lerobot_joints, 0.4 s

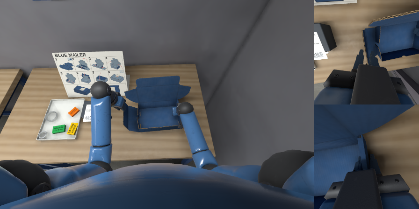R joints -10 -1 89 -3 -66 7, 506 -150 21, 40 2 -92, 7 -100 1, 22. L joints -1 3 115 9 -109 -11, 464 178 175, 16 -15 -98, -28 -96 10, 20. Torso joints 819. Base. Head -2 61. Camera 87 -3 877, 49 -2 -87, -3 -100 0
{"right_j1.pos": -10.2, "right_j2.pos": -1.0, "right_j3.pos": 89.5, "right_j4.pos": -3.3, "right_j5.pos": -65.5, "right_j6.pos": 6.6, "right_grip.pos": 24, "left_j1.pos": -0.7, "left_j2.pos": 3.2, "left_j3.pos": 115.1, "left_j4.pos": 8.9, "left_j5.pos": -109.1, "left_j6.pos": -11.3, "left_grip.pos": 22, "t1.pos": 818.8, "forward.pos": 0.0, "left.pos": 0.0, "turn_left.pos": 0.0, "pan.pos": -1.9, "tilt.pos": 61.2}

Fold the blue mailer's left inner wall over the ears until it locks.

{"right_j1.pos": -10.7, "right_j2.pos": -0.6, "right_j3.pos": 85.4, "right_j4.pos": -4.8, "right_j5.pos": -60.5, "right_j6.pos": 8.4, "right_grip.pos": 24, "left_j1.pos": 14.1, "left_j2.pos": 5.2, "left_j3.pos": 99.7, "left_j4.pos": 23.6, "left_j5.pos": -103.0, "left_j6.pos": -4.1, "left_grip.pos": 22, "t1.pos": 817.4, "forward.pos": 0.0, "left.pos": -0.1, "turn_left.pos": 0.0, "pan.pos": -2.0, "tilt.pos": 61.2}
